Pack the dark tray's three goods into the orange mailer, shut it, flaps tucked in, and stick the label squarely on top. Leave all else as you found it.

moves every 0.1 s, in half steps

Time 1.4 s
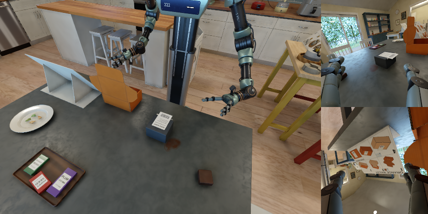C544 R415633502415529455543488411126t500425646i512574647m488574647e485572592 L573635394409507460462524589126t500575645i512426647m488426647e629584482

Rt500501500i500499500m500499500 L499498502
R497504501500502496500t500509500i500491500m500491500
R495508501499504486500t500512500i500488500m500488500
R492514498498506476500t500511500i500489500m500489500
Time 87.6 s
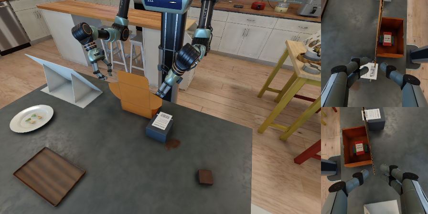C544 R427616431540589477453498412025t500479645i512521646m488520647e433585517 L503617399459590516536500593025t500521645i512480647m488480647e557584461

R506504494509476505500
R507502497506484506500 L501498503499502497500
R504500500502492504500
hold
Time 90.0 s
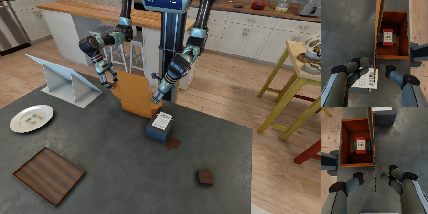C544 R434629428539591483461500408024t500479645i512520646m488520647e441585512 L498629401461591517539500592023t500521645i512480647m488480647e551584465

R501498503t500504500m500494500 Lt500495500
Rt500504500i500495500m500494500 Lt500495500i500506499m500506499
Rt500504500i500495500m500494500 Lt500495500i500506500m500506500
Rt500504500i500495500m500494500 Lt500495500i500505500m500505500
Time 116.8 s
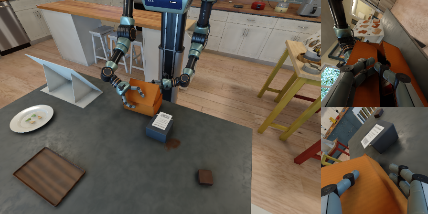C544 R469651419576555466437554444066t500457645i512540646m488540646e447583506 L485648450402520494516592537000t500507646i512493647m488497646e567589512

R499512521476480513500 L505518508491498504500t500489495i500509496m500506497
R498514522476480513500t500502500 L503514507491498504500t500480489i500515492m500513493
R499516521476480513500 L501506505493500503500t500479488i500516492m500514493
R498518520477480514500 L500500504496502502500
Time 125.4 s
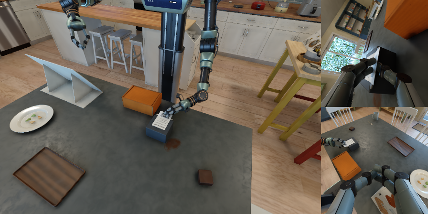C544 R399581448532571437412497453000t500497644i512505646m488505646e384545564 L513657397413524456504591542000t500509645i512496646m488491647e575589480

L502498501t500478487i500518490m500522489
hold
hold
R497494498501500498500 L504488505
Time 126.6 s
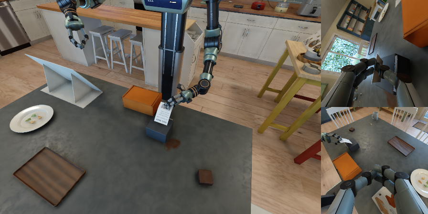C544 R397581447533571438412500453000t500497644i512505646m488505646e385548562 L512638397413524457504590542000t500507644i512497646m488494646e584588490

L435454522500524500500
L423462526504530498500
L425464527508530495500
L438468521506524494500
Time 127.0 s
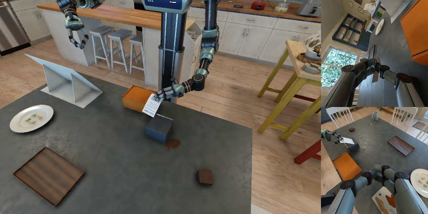C544 R397581447533571438412500453000t500497644i512505646m488505646e385548562 L499630401407526473512590543000t500507644i512497646m488494646e577590488

L460478516502516497500
L480486509
hold
hold
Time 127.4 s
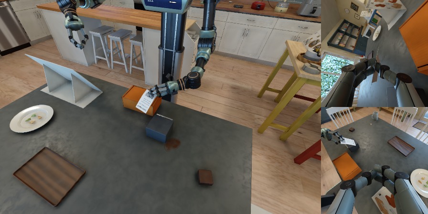C544 R397581447533571438412500453000t500497644i512505646m488505646e385548562 L491626404406528482519588543000t500507644i512497646m488494646e573590487

hold
hold
B498495507
B495487518
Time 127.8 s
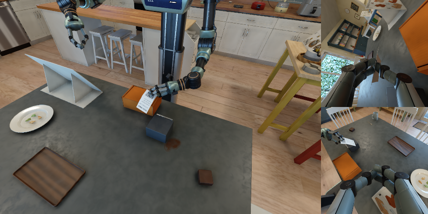C544 R398581446533571438412500453000t500497644i512505646m488505646e384548562 L492626404406528481518588543000t500507644i512497646m488494646e573590488

B492477531
R495498509498500499500 B490468543
L496496507500500500500 B488460554
B486454563
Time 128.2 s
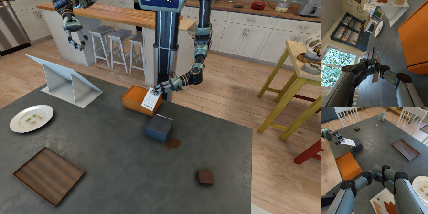C544 R399580442539571441417500444000t500497644i512505646m488505646e371547555 L497626410408528472514589545000t500507644i512497646m488494646e568590503

B484448570
B484445574
B484445575
R502498501 B484444578
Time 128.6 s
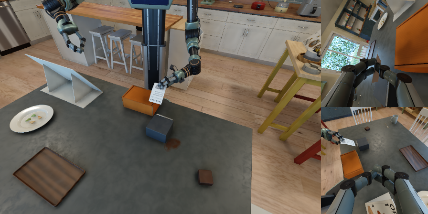C544 R402581433552571452432500426000t500497644i512505646m488505646e351547537 L505626425417528452503588547000t500507644i512497646m488494646e554590530

B484445576
B485449570
B486454562
B488460555
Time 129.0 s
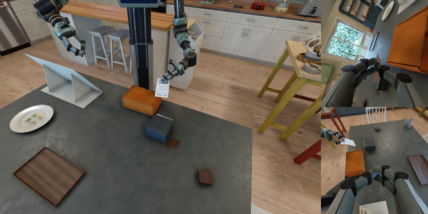C544 R406581425561571464449500414000t500497644i512505646m488505646e336547517 L509626438429528435493588546000t500507644i512497646m488494646e536590552

B490468545
B492477532
B495486519
hold
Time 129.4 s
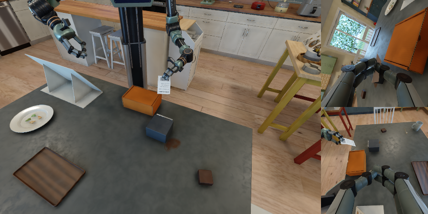C544 R409581422564571471459500409000t500497644i512505646m488505646e330548506 L510626445436528428488588545000t500507644i512497646m488494646e525590561

hold
hold
hold
hold
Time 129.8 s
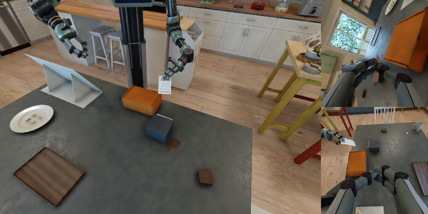C544 R411580422564571471459500409000t500497644i512505646m488505646e329547506 L511626445436528428488588545000t500507644i512497646m488494646e525590561

hold
hold
hold
hold
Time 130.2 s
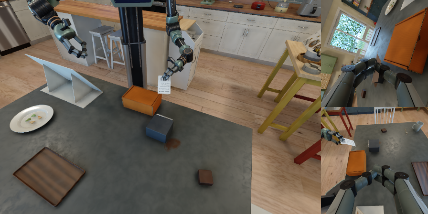C544 R410581422564571471459500409000t500497644i512505646m488505646e329547506 L510626446436528428488588545000t500507644i512497646m488494646e525590561

hold
R516518508498496499500 L476498497500508500500
R533542515498492496500 L448498494501516498500
R548564517499490495500 L421502487502524497500
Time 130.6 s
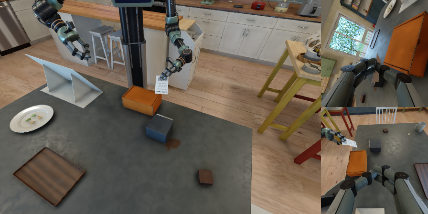C544 R413585423566570472461500408000t500497644i512505646m488505646e334555507 L505626445433529432491588546000t500507644i512497646m488494646e522591559

R559578519499488495500 L406508485502528497500
R565582520499486495500 L402514485501528498500i500519489m500518491
R567586524499484497500 L402518488501528503500
R565584523501484503500 L423516493500520504500
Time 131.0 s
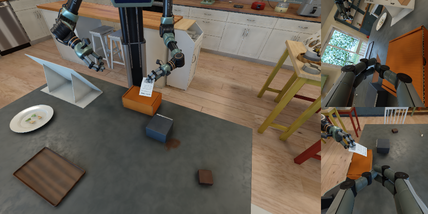C544 R427603427571567479471500404000t500497644i512505646m488506646e354577512 L483629441420529447501588548000t500507644i512497646m488494646e511590547

R565582523500486504500 L445512497498512503500
R568584523500484507500 L471506501
R564582522501482510500 L495500501500502500500
R564582522502482513500
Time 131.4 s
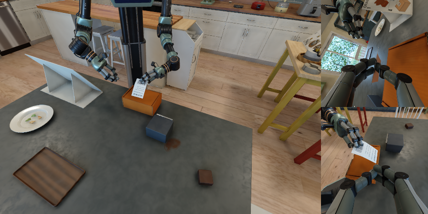C544 R441622432570570488483500401000t500497644i512505646m488505646e377588515 L476631441417528452502588547000t500507644i512497645m488494646e508589543

R564578522502480515500
R554564519502482515500
R537544516501486514500 L499498502
R517522510499492509500
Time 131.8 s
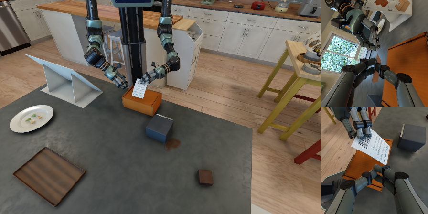C544 R452636436564577498496500400000t500497644i512505646m488505646e394590514 L476631441417528452502588547000t500507644i512497646m488494646e508589543

L498498503
hold
hold
hold
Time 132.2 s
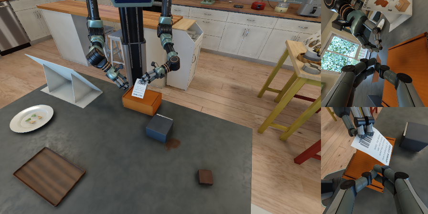C544 R452637436563578498497500400000t500497644i512505646m488505646e395590514 L476631441417528452502588547000t500507644i512497646m488494646e508589543

hold
R502498501
hold
hold
hold
